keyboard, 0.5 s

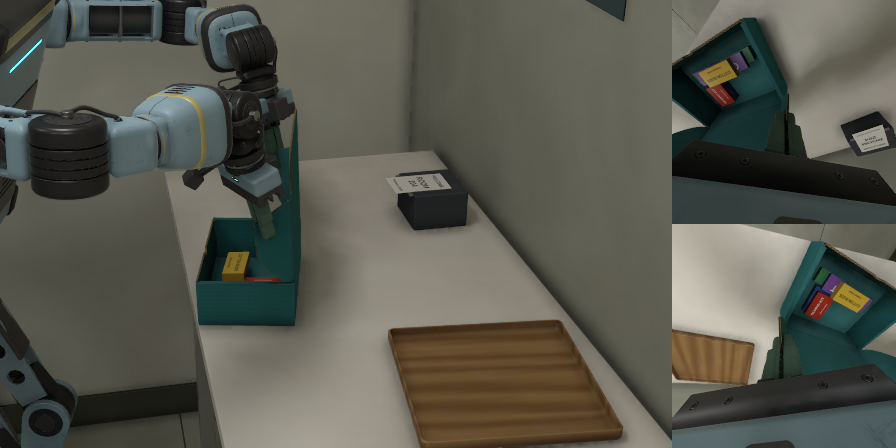R -105 747 1520, 21 97 14, -59 1 81, 2. L -102 749 1804, 21 97 -15, 61 -1 80, 2. Base. Camera 937, 0 44 90, 100 -1 0

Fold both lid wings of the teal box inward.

R> a28 f12 w26 i3 e32 l10 x2 L> a28 f11 s25 k3 q32 l10 x2
